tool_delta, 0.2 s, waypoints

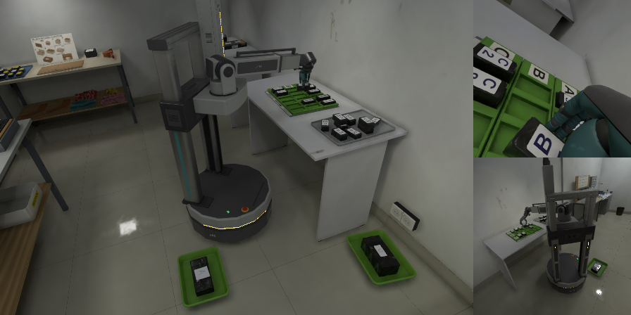R 397 750 1917, 0 100 -1, 1 1 100, 40, tips 15 17 122, 21 72 123, 4 72 123, -13 71 119, -28 68 107. Base. Camera 1587, -4 57 82, 100 8 0

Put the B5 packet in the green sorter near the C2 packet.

R523564506499500485485t500512498i500493499m500496499r500498500l500500500
